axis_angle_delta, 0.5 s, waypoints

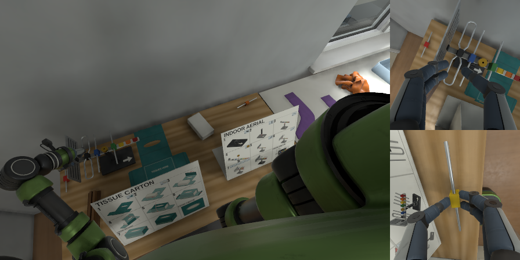R 171 -495 810, 12 0 -99, -99 0 -12, 14, tips 0 -15 144, 12 15 146, -12 16 146. L 517 337 1024, 40 12 -91, 33 -94 2, 24, tips 0 21 145, 12 -20 146, -12 -21 147. Base. Camera 94 -24 1708, 47 -18 -86, -36 -93 0

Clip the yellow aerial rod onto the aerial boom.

right position: 9.1 9.8 14.8; rotation: 0.19 0.07 0.98 21.1; gripper: 0.0; thumb: 0.0 0.6 -0.2; index: 0.0 -0.6 -0.2; middle: 0.0 -0.5 -0.2
left gripper: 2.4; thumb: 0.0 0.0 0.0; index: 0.0 0.0 0.0; middle: 0.0 0.0 0.0
base: 0.0 0.0 0.0
